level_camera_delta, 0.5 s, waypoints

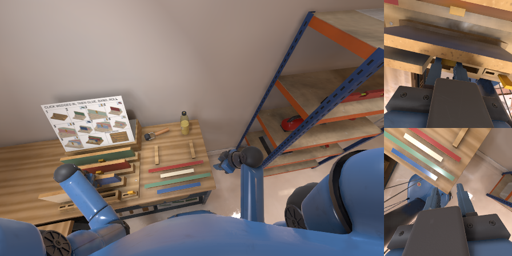R 131 664 265, -34 91 25, 60 0 80, 36. L -532 794 194, -12 99 2, 98 12 18, 27. Base. Camera 918, 0 81 58, 100 0 0

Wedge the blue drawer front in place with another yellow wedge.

R500500500 L500509503499500500473 B500500500
